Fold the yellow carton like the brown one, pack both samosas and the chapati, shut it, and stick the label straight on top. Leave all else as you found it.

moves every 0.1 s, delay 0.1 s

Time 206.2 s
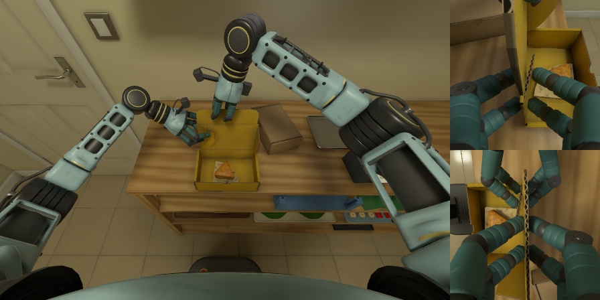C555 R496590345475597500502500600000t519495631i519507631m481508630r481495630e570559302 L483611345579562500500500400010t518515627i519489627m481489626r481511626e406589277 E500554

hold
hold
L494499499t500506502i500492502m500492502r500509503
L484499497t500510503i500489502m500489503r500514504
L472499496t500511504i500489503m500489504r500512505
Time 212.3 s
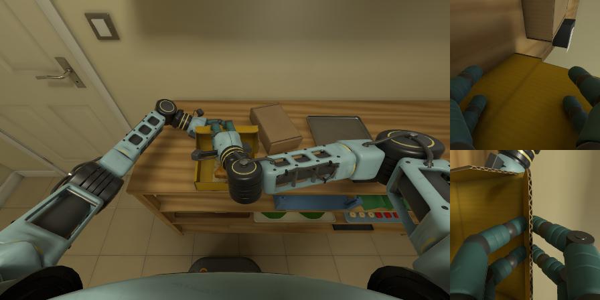C555 R496598335475529592500405530000t518495630i519508631m481509631r481496630e585573295 L498626352588545484545411499089t518553631i519448631m481447631r481553631e428590288 E500554

R500516492504501500500t500501499i500503501m500501500r500498500 L498500498500501500500
R499515490495503499500t500499499i500505501m500501500r500496500 L498500498501502500500
R499514488489505499500t500497499i500506500m500501499r500494500 L499499497502502500500i500499500r500501501
R498512484484507498500t500485500i500512499m500507498r500486501 L500499496505503500500
R498510480481508497500t500483500i500511498m500505497r500487501 L500498494507505499500
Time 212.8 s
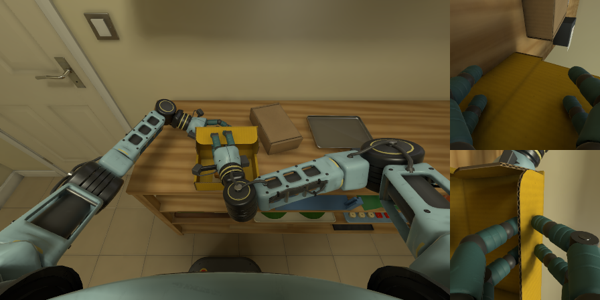C555 R496604331479531593500405532008t518492630i519516632m481521633r481492630e581577294 L498626351588545483545411497090t518553631i519447631m481447631r481553631e427590288 E500554

R498508476479509496500t500489501i500509498r500490501 L501498493509506499500
R498508476479509495500t500497501r500494501e480507503 L501498493509506500500
R498506482484506496500m500494499 L501498495507504500500
Ri500499500m500491499 Lm500499500
Rm500489499 L500499498
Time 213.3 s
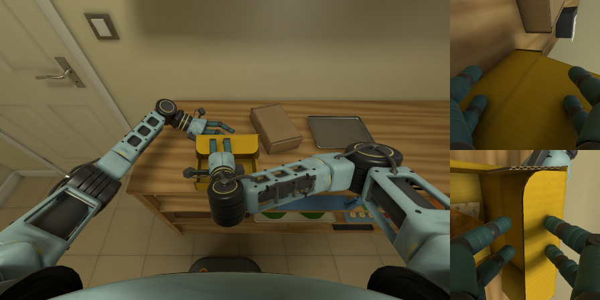C555 R496607323491555583500417555032t518479631i519527630m481531631r481480631e574580295 L499626349586547482544412483090t518553631i519447631m481447631r481554632e426591287 E500554

Ri500497501m500488499
Ri500497501m500486498 Lm500499500
Ri500497501m500486498
Ri500497500m500485498
Rm500485498 Lm500499499r500500499
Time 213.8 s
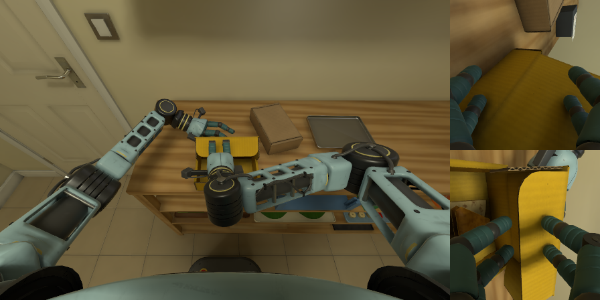C555 R496607322492556583500417556028t518479631i519524631m481528631r481479631e574580295 L498625349586547482544412482090t518553631i519447631m481447631r481554632e426591287 E500554

Ri500498500m500484497
hold
Rm500485497
Rm500485497
hold
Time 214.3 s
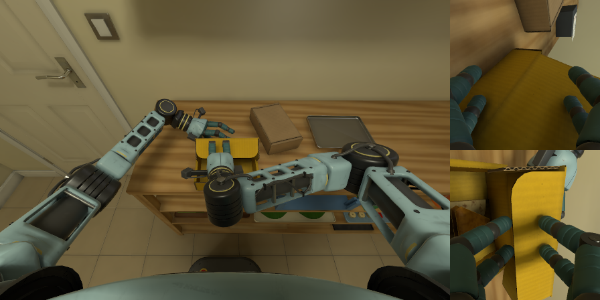C555 R496607322492556583500417556026t518479631i519522631m481524631r481479631e574580295 L498625349587547482544412482090t518553631i519447631m481446631r481554631e426591287 E500554

Lm500499500
R500502500497501500500m500486497 L500500499500501501500t500501500i500499500
R500499499493503499500 L500500498502502501500
R500496499487504498500 L500499497504503501500
R499492499484505497500 L500499496505503500500
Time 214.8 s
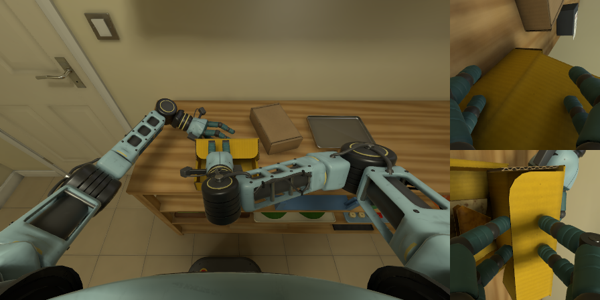C555 R496606322495561579500421561027t518478631i519521631m481521631r481479631e572580295 L498625349586548481544413480091t518554631i519446631m481446631r481554631e426591287 E500554

R499488499482505497500 L501499496505502500500m500499501
R500486499483503498500t500501499 L501499497504502500500
R500485498484501499500m500493497 L501499497503502501500
R501485497486501500500t500501499m500496498e496491505 L501499497503502501500m500501500
R500486493488500500500t500500501m500499499e497488506 L501499496504502501500r500500501
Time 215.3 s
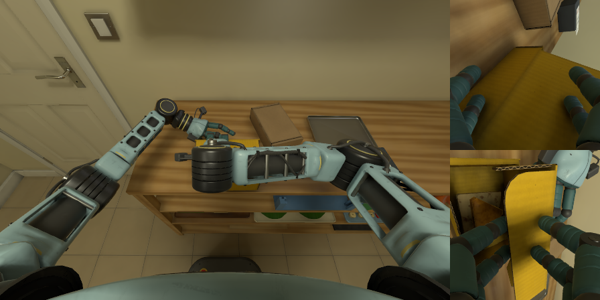C555 R496600320501579561501439579026t518479630i519521631m481513629r481479631e568578296 L499625347585550481544415473091t518554631i519446631m481445631r481555631e425591286 E500554

R500490485t500500501m500502501e497487506 L501499496504502500500
R500495477496500500500m500504501e498486506 L501500496505502500500r500499501
R500499474m500505502e498486506 L501500496505502501500
R500500477m500505501e498486506 L500500496504502501500
R501500485m500504501 Lr500499500e497497502
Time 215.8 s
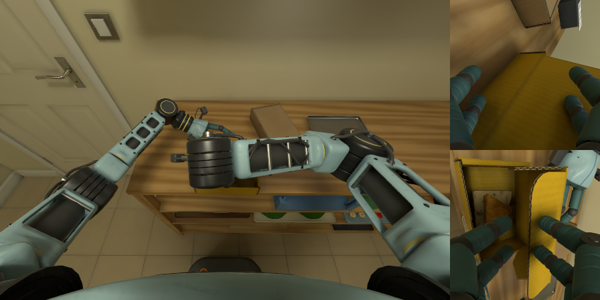C555 R496599313500582557500443582026t518479631i519521631m481519631r481479631e567572299 L499625346584552482544417467091t518554631i519446631m481446631r481554631e424592285 E500554

Rm500503501 L500499498
hold
Ri500499500
Rm500501500
hold
Ri500498500
hold
R502501499
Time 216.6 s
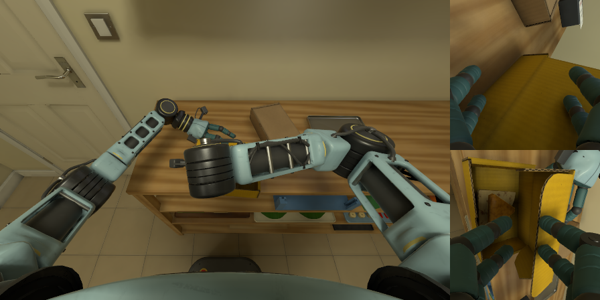C555 R496599311501582557501443582027t518479631i519522631m481523631r481479631e567571300 L499625346584552482544417466091t518554631i519446631m481446631r481554631e423591285 E500554

Ri500497500
Rm500498500
Ri500497499
hold
hold
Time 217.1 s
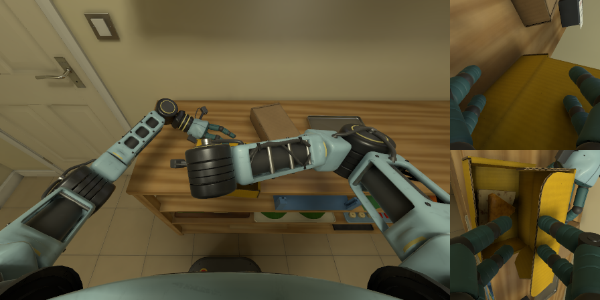C555 R496599311501582557501443582025t518479631i519521631m481522631r481479631e567572299 L499625346584552482544417466091t518554631i519446631m481446631r481554631e423591285 E500554

R500501499501502500500e499497501 L503500499496499500500t500501500m500499500r500501500
R500503499501503500500e498494502 L506500498491498499500
R500505499502504500500e498492503 L508500498488498498500
R500506499502504500500e497492503 L508500498487498498500t500499500i500501500m500501500r500499500
R500509499502503500500i500499500e498494502 L506500496t500496501i500507501m500507501r500493501
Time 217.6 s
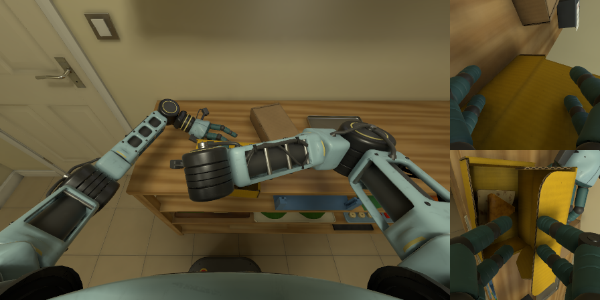C555 R496601311503581559504441581024t518479631i519520631m481521631r481479631e566569300 L501626346585548478543413477092t518554631i519446631m481446631r481554631e427591287 E500554

R500512499502502500500e500494502 L503500493t500501500i500499500m500500499r500501500
R500515499502501500500i500501500e501492502 L501500492501500501500t500501500i500498500m500499500r500501500
R501517499503500500500e501488503 L500499493503501501500i500497499r500503499
R501519497e500488503 L500499494505502501500
R501519496502500500500m500499499e497487503 L500499494506504501500
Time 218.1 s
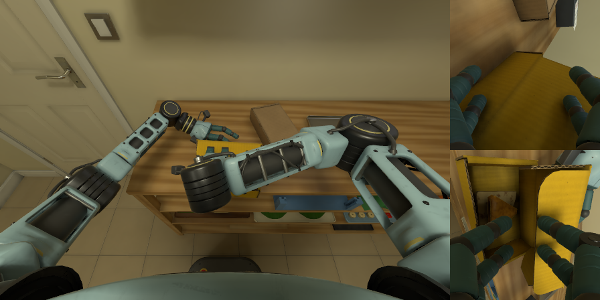C555 R496607311504578562505438578025t518479631i519521631m481522632r481479631e566565302 L502626344585548477543413477092t518554632i519446631m481446631r481554631e425592286 E500554

R500520494502500500500m500498499e495489503 L501499493508505501500
R500521492503500500500e493496501 L501499492510506501500m500499499
R500523489m500497500e493505499 L501500491512506501500
R500525487502500500500m500497500e493510498 L501500490515507502500i500502500r500499500
R500526487502500500500m500497500 L501501489517507503500t500497500i500507501m500506501r500493501
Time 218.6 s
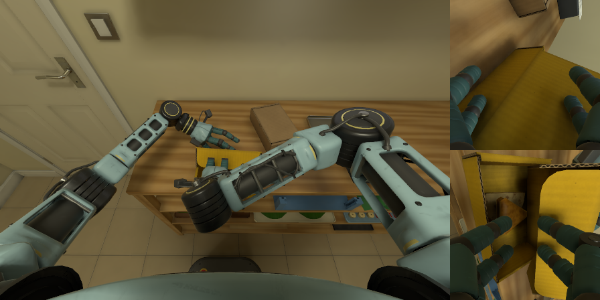C555 R496616308505576565505435576025t518479631i519521631m481521631r481479631e562565302 L502626341582553478542418460091t518554632i519447631m481446631r481554631e423592284 E500554

R500526489503500500500 L501501489517507503500t500493501i500513502m500512502r500487502
R500519492 L501501491512505503500t500500499i500498500m500499500r500499500
Ri500502501 L501501494r500501499
Rm500502501 Li500493499r500503499
hold
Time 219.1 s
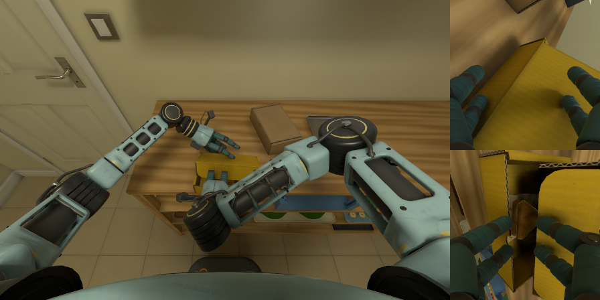C555 R496623305505574567505433574024t518479631i519519630m481518630r481479631e560568301 L502626339579559482542427445089t518553631i519448631m481447631r481552631e420593282 E500554

Ri500503501m500503501 Lm500499500r500503500
Ri500503501m500503501
R500503500i500504501m500504501 L501500497503502500500
R499511499500502500500 L501501496507504501500m500501500
R499517498i500504501m500504501 L501502494510505502500t500499501i500501500m500502500r500499500
R499519498m500504501 L501503493512505503500
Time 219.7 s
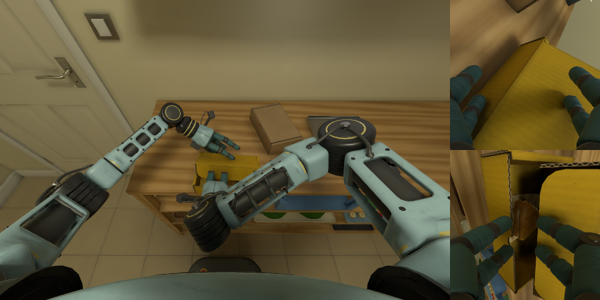C555 R495625305506574567505433574025t518479631i519520631m481520631r481479631e559570300 L502626338578560483541430441090t518553631i519447631m481446631r481554631e419593282 E500554

R500518498 L501503493513504503500t500496501i500503501m500504501r500496501
R501516499 L501503493513503503500t500492500i500509501m500510501r500490501
R501512498m500504501e499503499 L501503494512502503500t500488500i500516501m500516501r500483501
R501507497e499501500 L501504494511501502500t500487500i500521500m500522500r500476501
R500503497e499500500 L500503495509501502500t500506500i500494499m500498500r500499500
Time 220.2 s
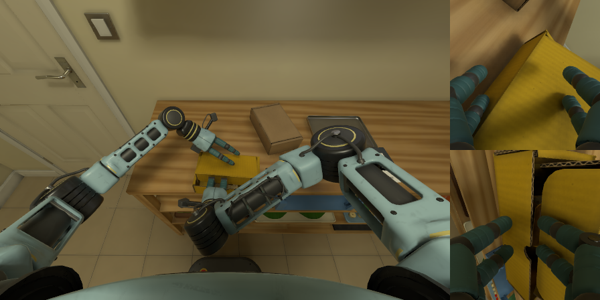C555 R495633304506574567506433574025t518479631i519521631m481520631r481479631e558573299 L502627336575566490540443428068t518543632i519458632m481452632r481550631e416594279 E500554

Lm500495499r500503499
Lt500510499m500494499
Ri500504502 Li500493499r500504499
Rm500505501 L501502498m500499500r500503500
Ri500504501m500505500 Lr500503500
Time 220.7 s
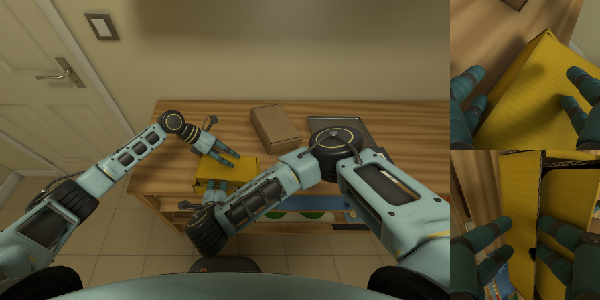C555 R495633303506574567506433574026t518479631i519521632m481521631r481479631e558573299 L502628336574567494541448425085t518551631i519450631m481448631r481551631e415594279 E500554

hold
R500496499 L501502497501501501500
R500494496500501500500 L501502496502501501500
R499492493 L501502496503501501500
R499492491m500504501 Lm500501500r500499501
R499493488i500503500 L501502497503501501500r500498501
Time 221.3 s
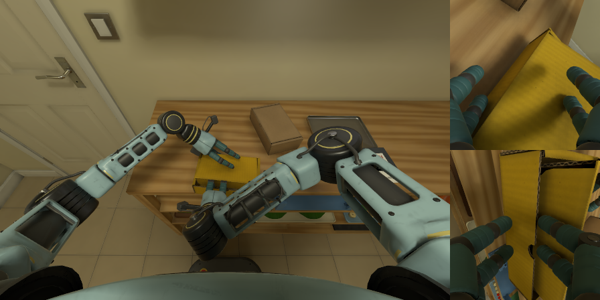C555 R495632301507574567506433574026t518479631i519521632m481521631r481479631e557574299 L502628335574567494540449424086t518551631i519449631m481449631r481553631e414594278 E500554

R499495486 L501502497503501501500
R499497489i500502500m500502501e502518493 Lr500498501
Ri500498500m500498500e511532486
Rm500497500e517542478 Lr500497500
Re517544473 Lr500497500
